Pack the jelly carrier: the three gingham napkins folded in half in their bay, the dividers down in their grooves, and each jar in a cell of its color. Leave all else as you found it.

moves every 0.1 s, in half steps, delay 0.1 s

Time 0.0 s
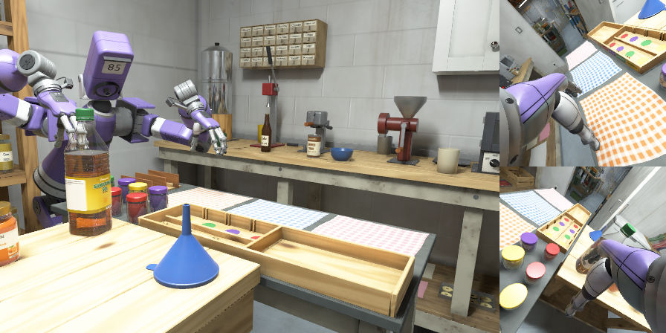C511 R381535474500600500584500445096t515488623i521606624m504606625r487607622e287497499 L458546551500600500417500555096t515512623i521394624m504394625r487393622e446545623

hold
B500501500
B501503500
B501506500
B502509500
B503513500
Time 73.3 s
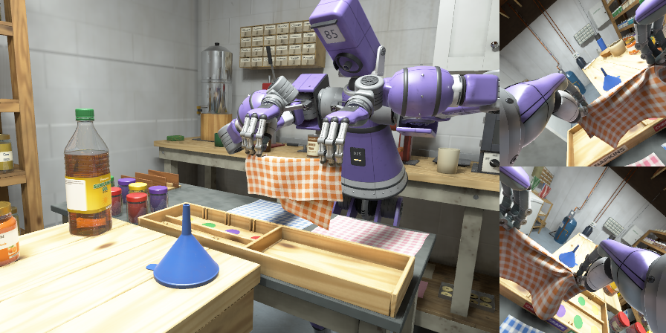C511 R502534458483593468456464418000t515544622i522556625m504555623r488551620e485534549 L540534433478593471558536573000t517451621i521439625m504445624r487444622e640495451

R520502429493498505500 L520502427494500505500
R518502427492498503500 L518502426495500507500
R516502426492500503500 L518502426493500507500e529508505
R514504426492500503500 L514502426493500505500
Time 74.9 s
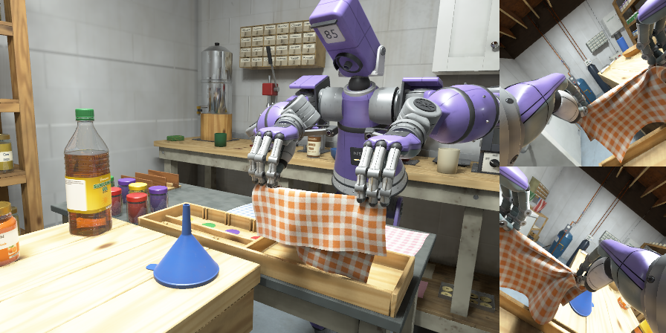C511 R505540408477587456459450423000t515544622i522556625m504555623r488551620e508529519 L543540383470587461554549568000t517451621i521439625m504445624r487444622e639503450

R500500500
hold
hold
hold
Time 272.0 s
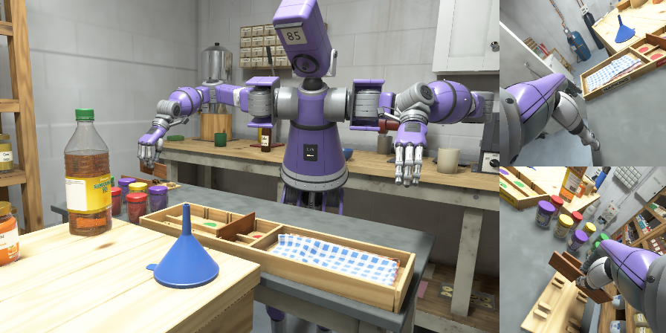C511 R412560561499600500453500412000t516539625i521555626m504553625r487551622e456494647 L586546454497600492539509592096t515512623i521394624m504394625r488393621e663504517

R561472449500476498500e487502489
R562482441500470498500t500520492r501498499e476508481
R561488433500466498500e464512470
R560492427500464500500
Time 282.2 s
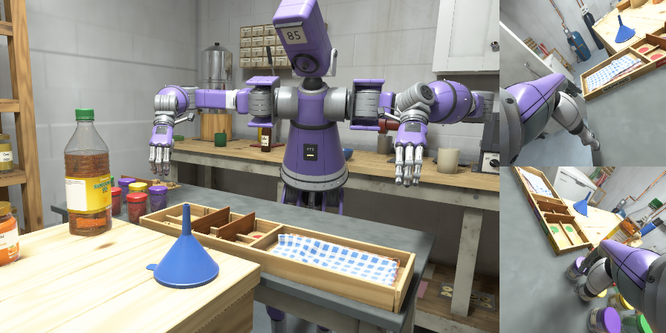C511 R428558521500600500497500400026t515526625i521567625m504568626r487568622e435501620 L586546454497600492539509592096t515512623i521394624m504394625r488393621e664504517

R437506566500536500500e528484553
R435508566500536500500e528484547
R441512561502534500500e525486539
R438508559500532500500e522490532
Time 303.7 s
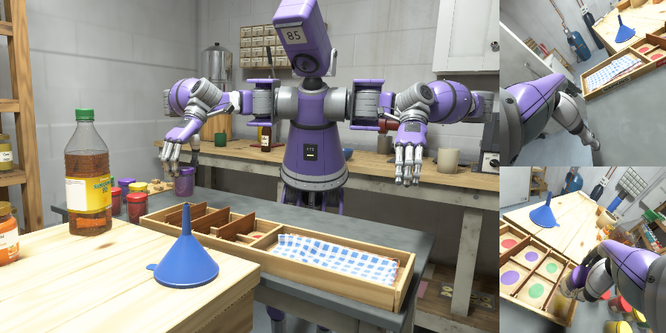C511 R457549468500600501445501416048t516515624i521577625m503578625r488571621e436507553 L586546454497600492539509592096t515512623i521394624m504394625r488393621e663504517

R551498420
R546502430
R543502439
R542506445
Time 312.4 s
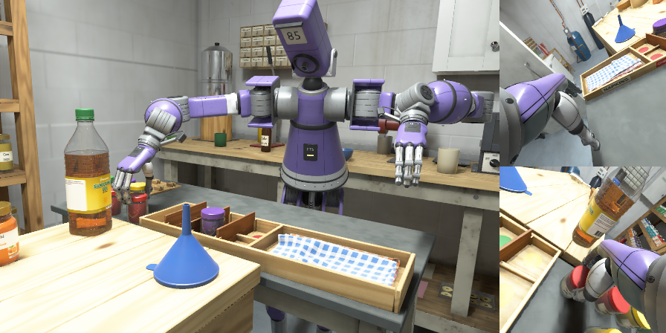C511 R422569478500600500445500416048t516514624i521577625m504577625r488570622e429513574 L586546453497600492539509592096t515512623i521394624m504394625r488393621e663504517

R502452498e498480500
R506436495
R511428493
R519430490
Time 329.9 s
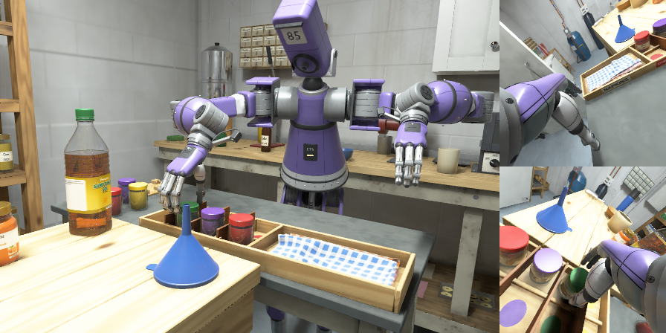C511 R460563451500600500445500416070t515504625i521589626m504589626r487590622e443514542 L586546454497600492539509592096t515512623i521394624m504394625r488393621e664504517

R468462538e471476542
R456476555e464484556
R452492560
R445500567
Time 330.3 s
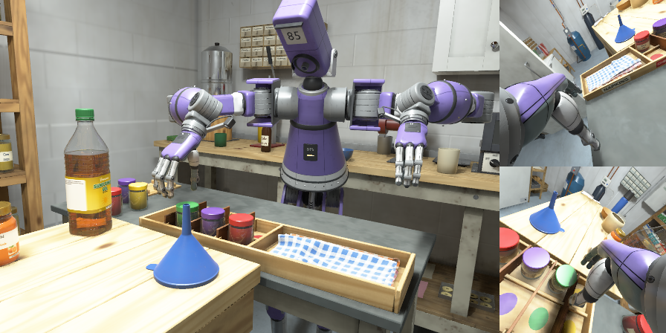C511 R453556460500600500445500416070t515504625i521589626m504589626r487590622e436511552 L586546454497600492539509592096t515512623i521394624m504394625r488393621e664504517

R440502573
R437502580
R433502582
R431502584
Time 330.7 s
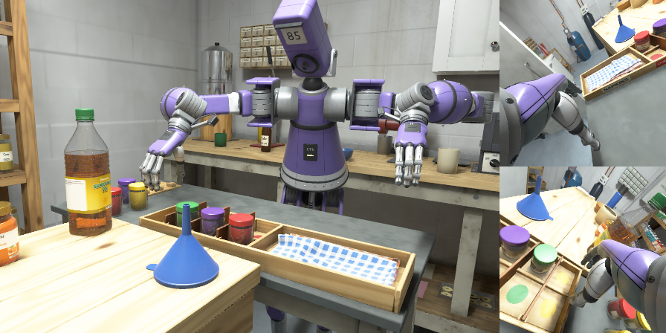C511 R441557475500600500445500416070t515504625i521589626m504589626r487590622e430510570 L586546454497600492539509592096t515512623i521394624m504394625r488393621e664504517

R431500582
R435502580
R438502576
R445504569
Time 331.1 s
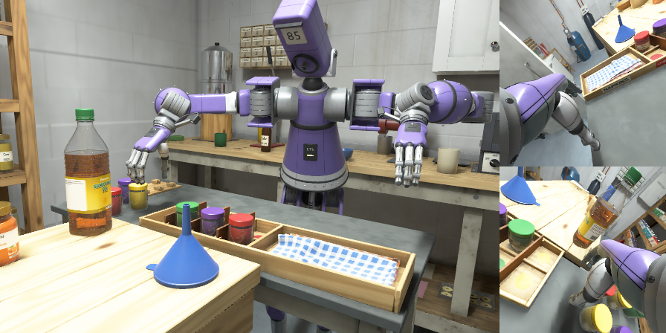C511 R427557491500600500445500416070t515504625i521589626m504589626r487590622e428508589 L586546454497600492539509592096t515512623i521394624m504394625r488393621e664504517

R449506564
R452516558
R458528553
R470536536
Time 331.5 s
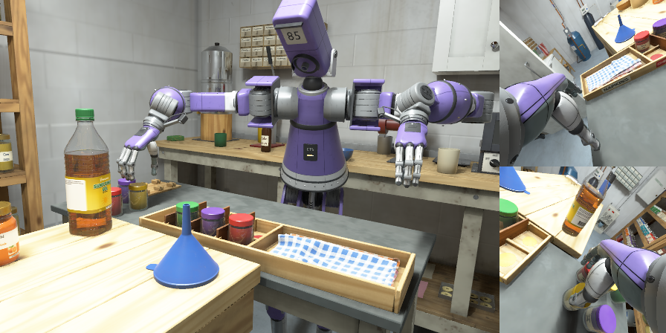C511 R416559504500600500446500416070t515504625i521589626m504589626r487590622e429506601 L586546454497600492539509592096t515512623i521394624m504394625r488393621e664504517

R484536518
R494534505
R500530502
R500524500
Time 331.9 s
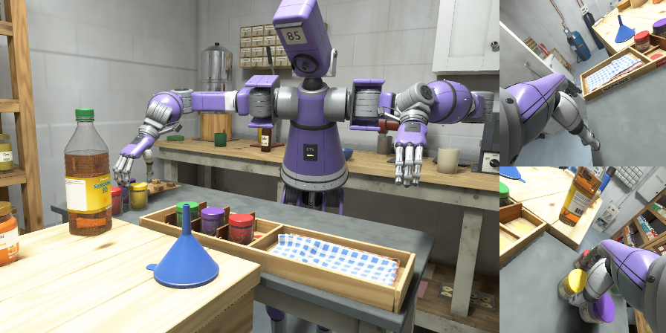C511 R413567508500600500445500416070t515504625i521589626m504589626r487590622e429506603 L586546454497600492539509592096t515512623i521394624m504394625r488393621e664504517

R500516500
hold
hold
R500512500m501501500
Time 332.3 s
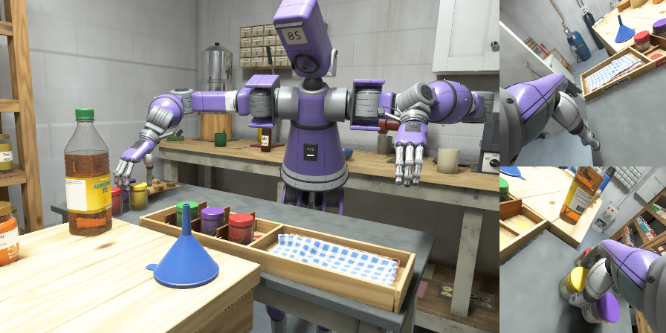C511 R413568508499600499445498416070t515504625i521589626m504589625r487590622e429506603 L587546454497600492539509592096t515512623i521394624m504394625r488393621e664504517

hold
Rt500502500i500498500m500498500r500498500
Rt500505500i500495500m500495500r500496500
hold
Rt500504500i500495500m500495500r500495500
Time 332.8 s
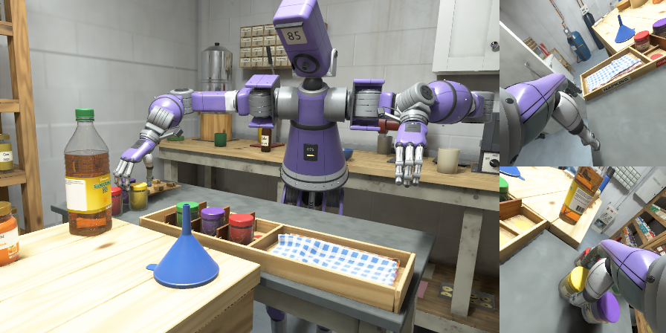C511 R413568508499600498445498416064t515507625i521586626m504586625r487587622e429506603 L587546454497600492539509592096t515512623i521394624m504394625r488393621e663504517

Rt500504500i500495500m500495500r500495500
Rt500504500i500495500m500495500r500495500
Rt500504500i500495500r500495500
Rt500504500i500495500m500495500r500495500
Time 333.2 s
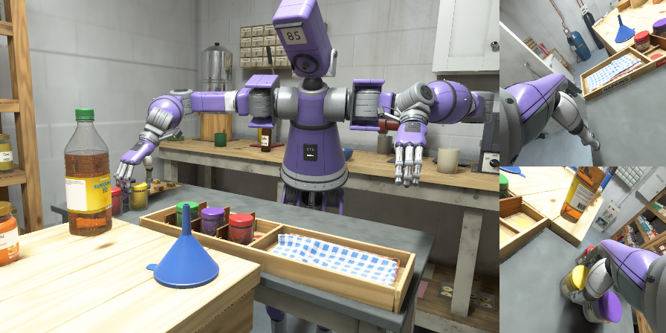C511 R413569508500600500445500416053t515511625i521580626m504579625r487581622e429506603 L586546454497600492539509592096t515512623i521394624m504394625r488393621e663504517

Rt500499500i500495500m500501500r500495500
Rt500510499i500494499m500498499r500495500
Rt501523496i499489498m500495499
Rt502534492i499484496m500491498
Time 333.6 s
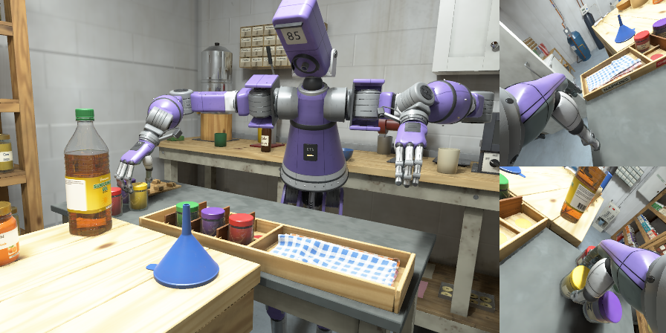C511 R413569508500600500445500416051t515512624i521577625m504578625r487575622e429506603 L586546454497600492539509592096t515512623i521394624m504394625r488393621e663504517

Rt502531493i499483497
Rt503532493i499480496m501488498r500497500
hold
hold
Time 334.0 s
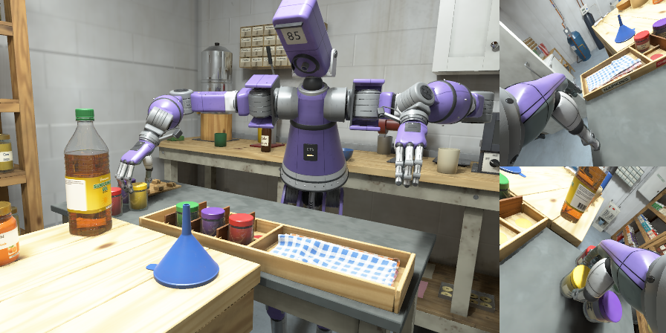C511 R413569508500600500445500416048t515515624i521578625m504578625r487573622e429506603 L586546454497600492539509592096t515512623i521394624m504394625r488393621e664504517

hold
R500492500
R500480500
R502462498
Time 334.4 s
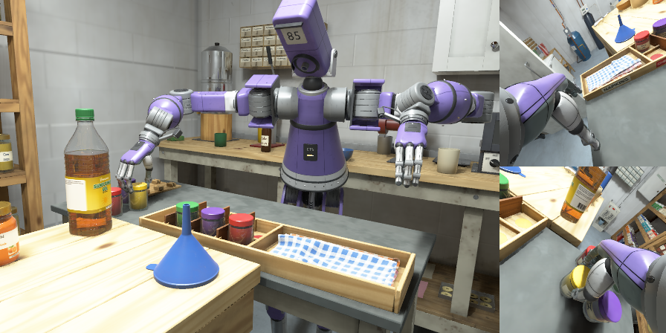C511 R413569508500600500445500416048t516515624i521578625m504578625r487572622e429506603 L586546454497600492539509592096t515512623i521394624m504394625r488393621e663504517

R504446496
R509436489
R514430478
R524438461
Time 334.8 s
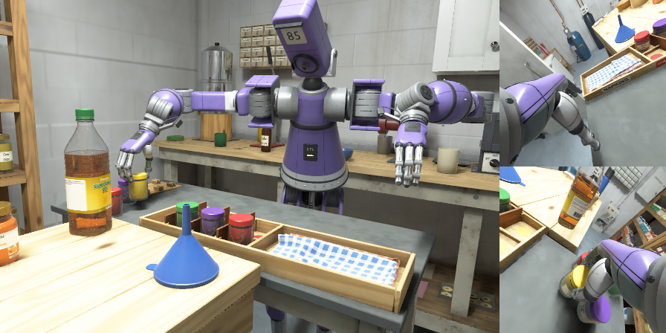C511 R414557506500600500445500416048t516515624i521578625m504578625r487572622e429505602 L586546454497600492539509592096t515512623i521394624m504394625r488393621e663504517

R534452446
R544470431e492504426
R551482420e495500418
R554492413
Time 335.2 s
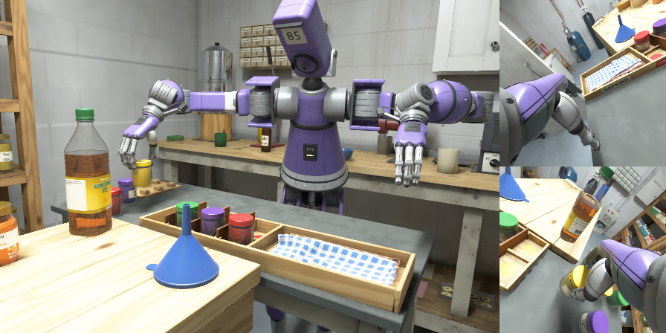C511 R422549495500600500445500416048t516515624i521578625m504578625r487572622e428506588 L586546454497600492539509592096t515512623i521394624m504394625r488393621e663504517

R558498411
R560500411
R555500415
R551504422
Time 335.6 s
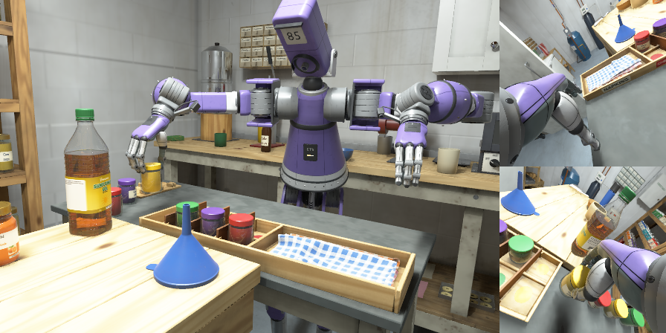C511 R434549477500600501445501416048t516515624i521578625m504578625r487572622e430508568 L586546454497600492539509592096t515512623i521394624m504394625r488393621e663504517

R545512432
R536522446
R527530459t501531492m500488497
R513538476
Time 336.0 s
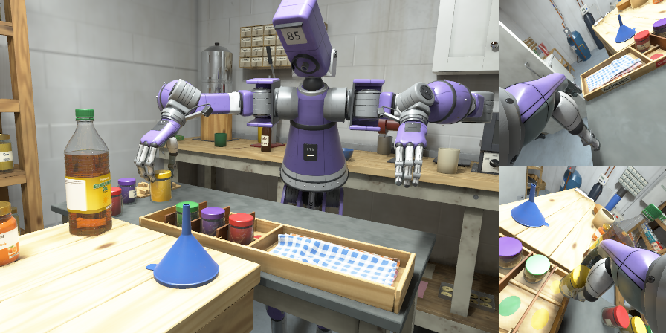C511 R442552463500600501445501416048t516515624i521578625m504578625r487572622e435510556 L586546453497600492539509592096t515512623i521394624m504394625r488393621e663504517

R507546491e504512496
R502548498
R500546500
R500540502
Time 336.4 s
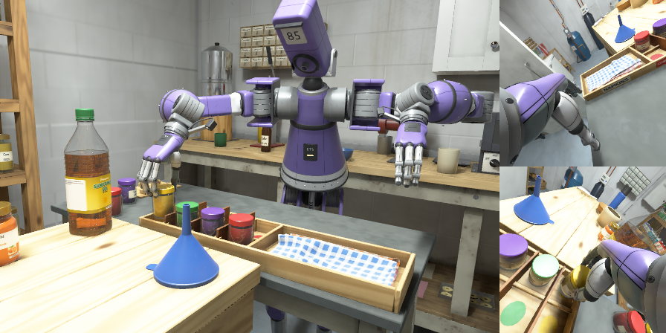C511 R444561461500600500445500416048t515515624i521578625m503578625r487572622e435513555 L586546454497600492539509592096t515512623i521394624m504394625r488393621e663504517

R500528502
R500514500
R498506500
R500502500
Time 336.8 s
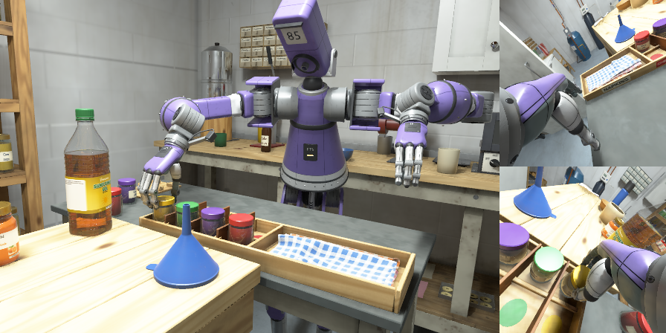C511 R444567461500600500445500416048t515515624i521578625m503578625r487572622e436515555 L586546454497600492539509592096t515512623i521394624m504394625r488393621e664504517

hold
hold
hold
Rt501524496i500485498m501491498
Rt500508499i500495499m500497499
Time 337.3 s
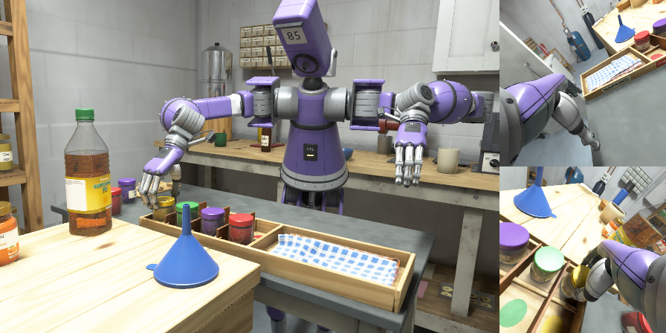C511 R444567461500600500445500416048t515515624i521578625m503578625r487572622e436515555 L586546454497600492539509592096t515512623i521394624m504394625r488393621e664504517

Rt500499500i500501500m500501500r500501500
Rt500499500m500501500r500502500
Rt500499500i500502500m500502500r500503500
Rt500498500i500502500m500502500r500503500
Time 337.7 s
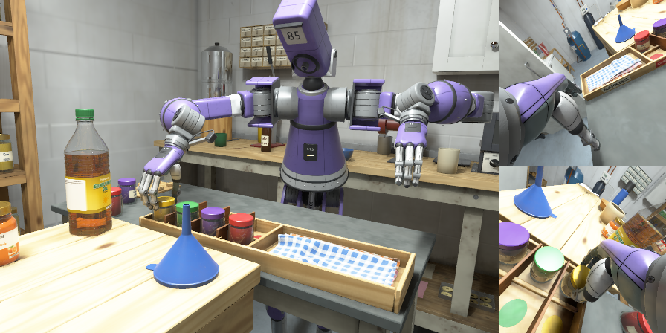C511 R444567461500600500445500416052t515512625i521580625m504580625r487573622e436515555 L586546454497600492539509592096t515512623i521394624m504394625r488393621e664504517

Rt500494500i500506500m500506500r500507500
Rt500489499i500510500m500510500r500515500
R500502500t500493500i500507500m500507500
hold
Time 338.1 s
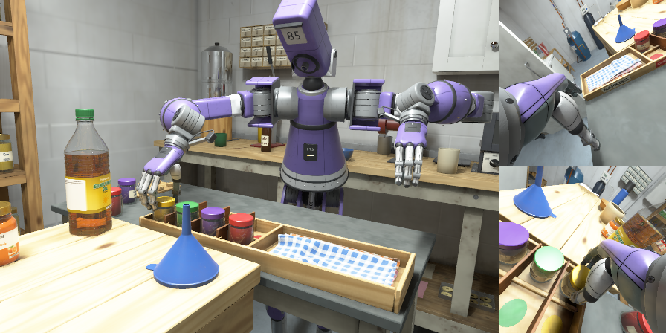C511 R444567461500600500445500416067t515505624i521587626m503587626r487584622e436515555 L586546454497600492539509592096t515512623i521394624m504394625r488393621e663504517

Rt500501500
hold
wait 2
R500490500
R500480500
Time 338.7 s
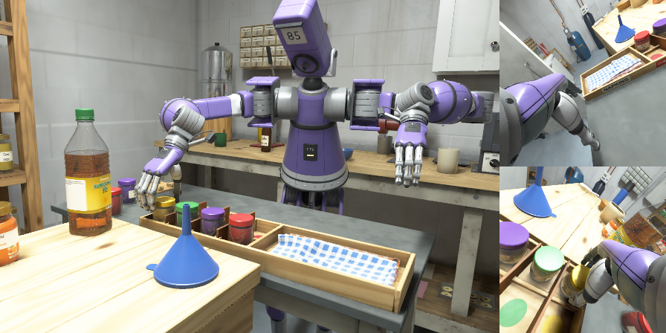C511 R444567461500600500445500416069t515505624i521589625m503589625r487589622e436515555 L586546454497600492539509592096t515512623i521394624m504394625r488393621e663504517

R500470500
R496464502
R478462515
R459464529
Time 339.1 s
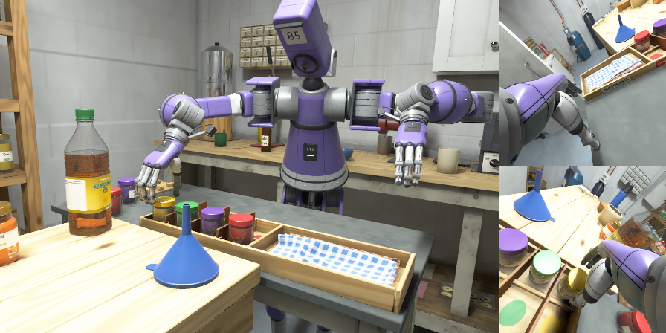C511 R443561462500600500445500416069t515505624i521589625m503589625r487589622e435513556 L586546454497600492539509592096t515512623i521394624m504394625r488393621e664504517

R442476541
R433490546e480486555
R424500553
R416502558
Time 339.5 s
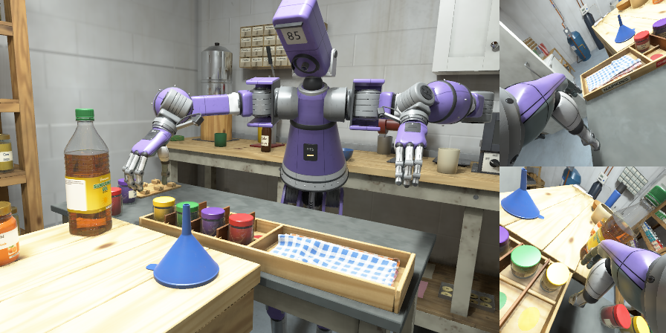C511 R431557470500600500445500416069t515505624i521589625m503589625r487589622e431510567 L586546454497600492539509592096t515512623i521394624m504394625r488393621e664504517

R413504562
R412502560
R422502553
R431506548
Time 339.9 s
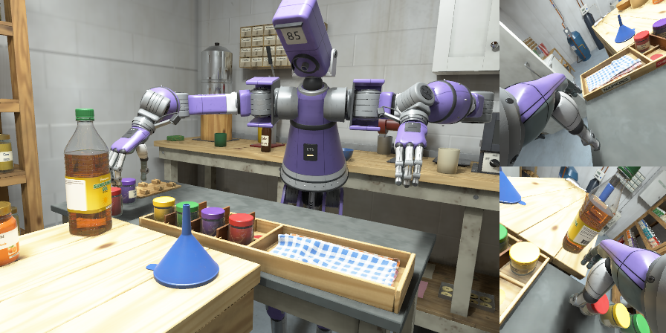C511 R413557482500600500445500416069t515505624i521589625m503589625r487589622e428509580 L586546454497600492539509592096t515512623i521394624m504394625r488393621e664504517

R439518543
R442528539
R461536527
R480536514
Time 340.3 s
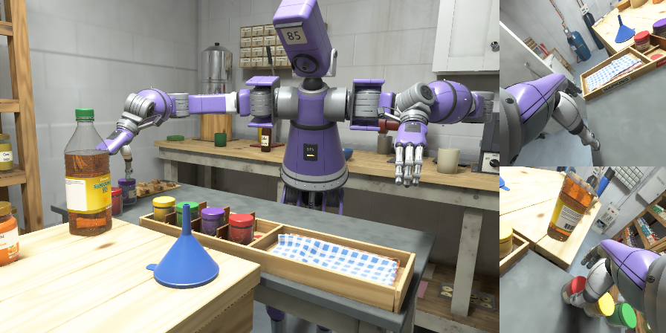C511 R401561491500600500445500416069t515505624i521589625m503589625r487589622e428510585 L586546454497600492539509592096t515512623i521394624m504394625r488393621e664504517

R494534505
R498530502
R502524500
R500518500
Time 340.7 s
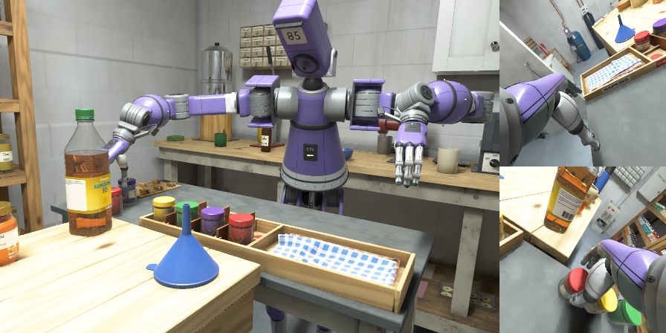C511 R399568492500600500445500416069t515505624i521589625m503589625r487589622e428511585 L586546454497600492539509592096t515512623i521394624m504394625r488393621e664504517

hold
hold
hold
Rt500506500i500495500m501495500r500496500
hold
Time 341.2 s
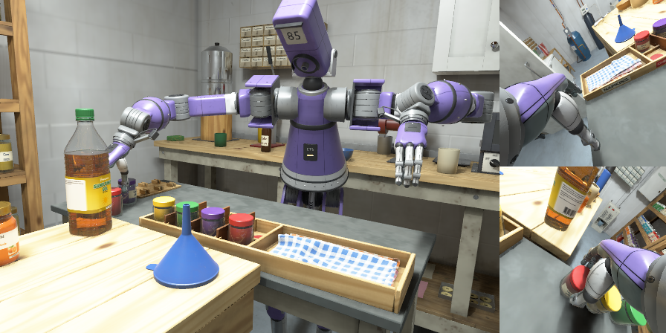C511 R399569492500600500445500416069t515505624i521589625m503589625r487589622e428512585 L586546454497600492539509592096t515512623i521394624m504394625r488393621e663504517

Rt500506500i500495500m500495500r500496500
Rt500505500i500495500m500495500r500495500
Rt500504500i500495500m500495500r500495500
Rt500504500i500495500m500495500r500495500
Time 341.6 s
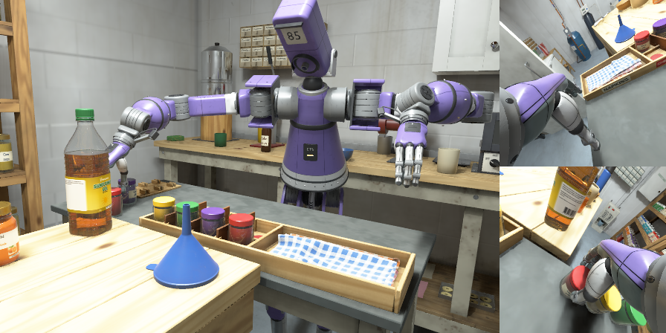C511 R399569492500600500445500416056t515511624i521582625m504582626r487583622e428512585 L586546454497600492539509592096t515512623i521394624m504394625r488393621e663504517

Rt500499500i500495500m500495500r500495500
Ri500499500m500495500r500495500
Rt500505500i500497500m500499500r500494500
Rt501519498i499492499m500497499
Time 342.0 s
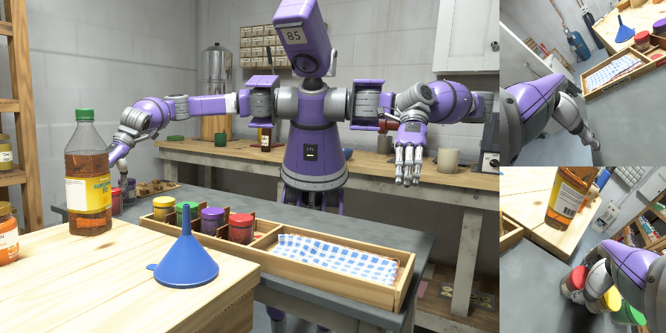C511 R399569492500600500445500416053t515511624i521579626m504578626r487577622e428512585 L586546454497600492539509592096t515512623i521394624m504394625r488393621e663504517

Rt502531494i499485497m500494498
Rt502533492i499483496m500491497
Rt502532492i500480496m500488497r500499500
Rr500498500
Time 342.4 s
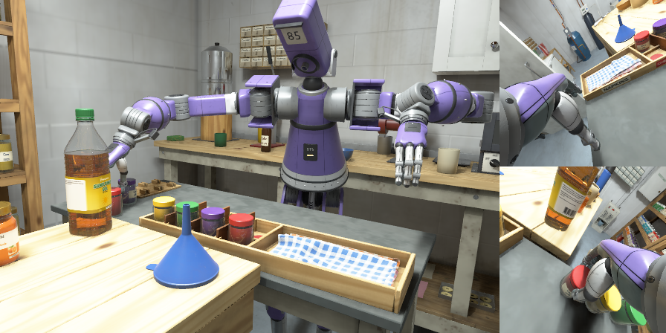C511 R399569492500600500445500416048t515515624i521579625m503578625r487573622e428512585 L586546454497600492539509592096t515512623i521394624m504394625r488393621e664504517

hold
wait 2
R500492500
R500482500
R500464498
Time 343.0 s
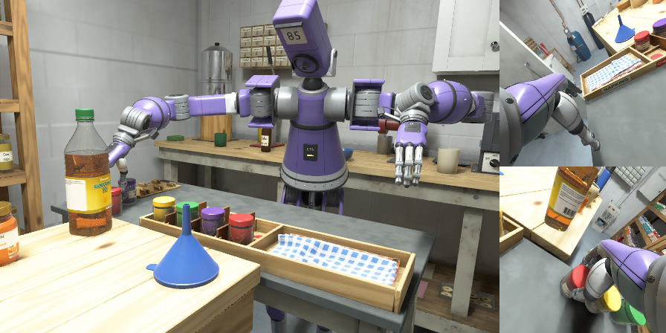C511 R399568492500600500445500416048t515515624i522579625m503578625r487572622e428511585 L586546453497600492539509592096t515512623i521394624m504394625r488393621e663504517

R502450500e498482502
R508434497
R513426494
R523430491
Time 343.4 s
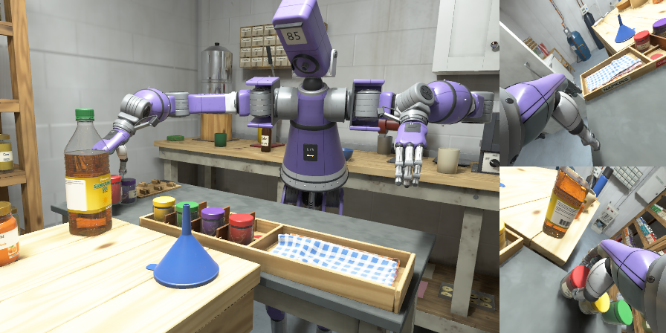C511 R401556491500600500445500416048t515516624i522578625m503578625r487572622e428508586 L586546454497600492539509592096t515512623i521394624m504394625r488393621e664504517

R535444488
R554456480
R573466473
R583480470
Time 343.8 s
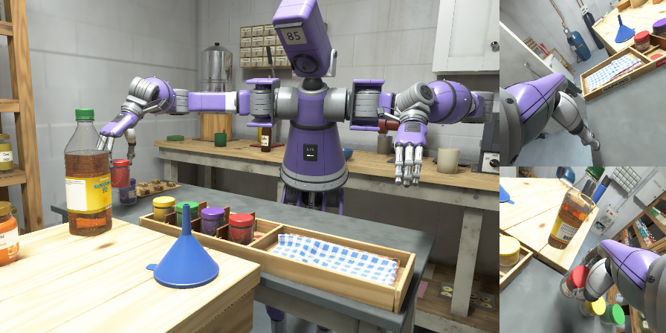C511 R411546488500600500445500416048t515516624i522578625m503578625r487572622e428507583 L586546454497600492539509592096t515512623i521394624m504394625r488393621e663504517

R587492468
R589498466e504498461
R594500463e505496457
R598498463
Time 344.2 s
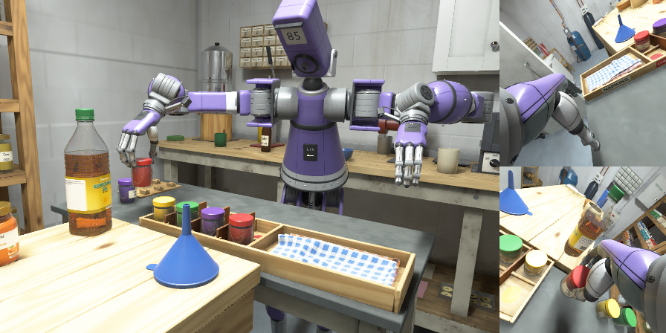C511 R429545481500600500445500416048t515516624i522578625m503578625r487572622e429506575 L586546454497600492539509592096t515512623i521394624m504394625r488393621e663504517

R598500463
R600498462
R602500460
R604498458e527498422
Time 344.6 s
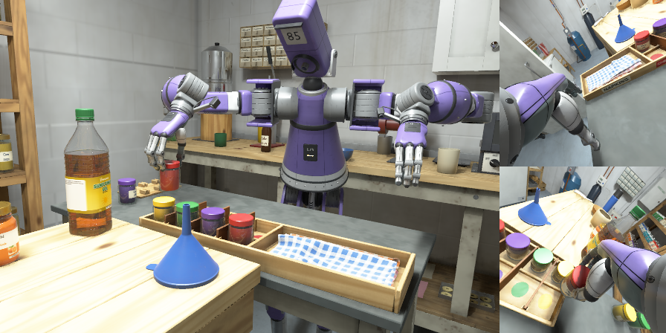C511 R450545473500600500445500416048t515516624i522578625m503578625r487572622e432507562 L586546454497600492539509592096t515512623i521394624m504394625r488393621e663504517

R604500458e533496420
R602498458e537496421
R598500461e542500425
R596498459e548500424
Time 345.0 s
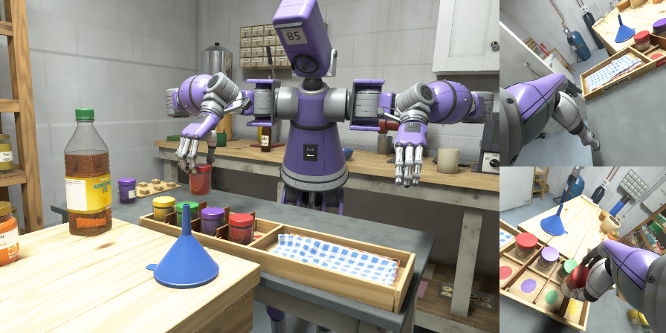C511 R471545465500600500445500416048t515516624i522578625m503578625r487572622e440507546 L586546454497600492539509592096t515512623i521394624m504394625r488393621e663504517

R590498460e552500428
R584500462e551498436
R582498462e553496440
R574504463e554500445
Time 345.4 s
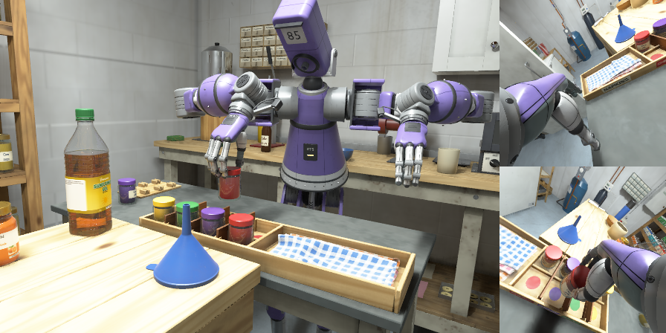C511 R489546457500600501445500416048t515516624i522578625m503578625r487572622e450507533 L586546454497600492539509592096t515512623i521394624m504394625r488393621e663504517

R570506462e553502452
R561516467t503531492i497480496m502487497e548506460
R549526474
R532534484
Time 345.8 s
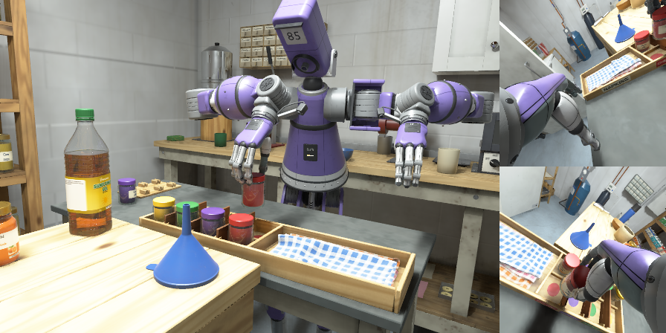C511 R502549450500600501445500416048t515516624i521578625m503578625r487572622e461508524 L586546453497600492539509592096t515512623i521394624m504394625r488393621e663504517

R517540492
R510548497
R502548500
R500550500
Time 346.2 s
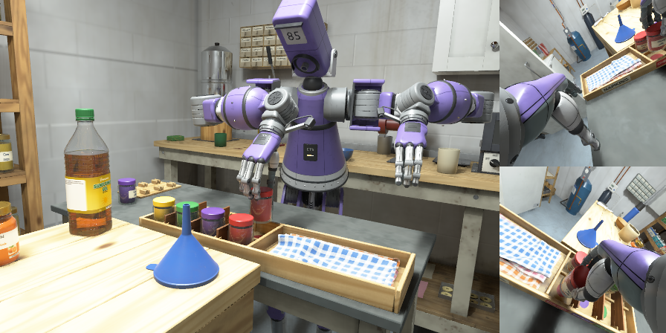C511 R504558449500600500445500416048t515515624i521578625m503578625r487572622e463513523 L586546454497600492539509592096t515512623i521394624m504394625r488393621e663504517

R500542500
R500534500e500512502
R500524500e500506502
R500514500e500504500
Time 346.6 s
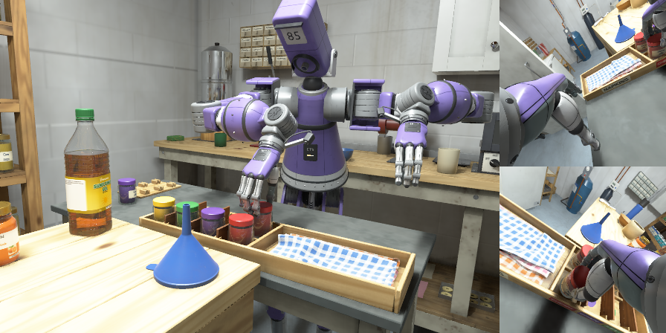C511 R504566449500600500445500416048t515515624i521578625m503578625r487572622e463516523 L586546454497600492539509592096t515512623i521394624m504394625r488393621e664504517

R500508502e500504500
hold
hold
hold
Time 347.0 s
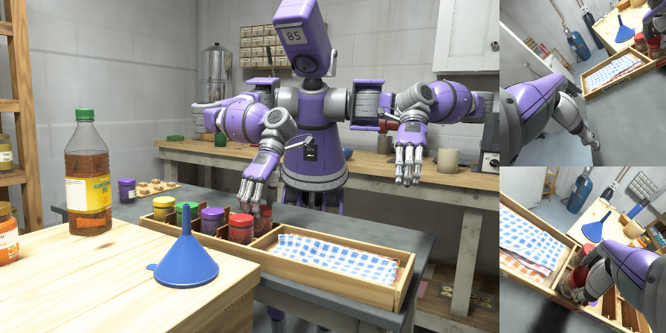C511 R504567449500600500445500416048t515515624i521578625m503578625r487572622e463517523 L586546454497600492539509592096t515512623i521394624m504394625r488393621e664504517

R500502500t501524495i499485498m502491498
Rt500508499i500495499m501497499
Rt500499500i500501500m500501500r500501500
Rt500499500i500501500m500501500r500502500
Rt500499500i499502500m500502500r500503500
Rt500498500i499502500m500502500r500503500
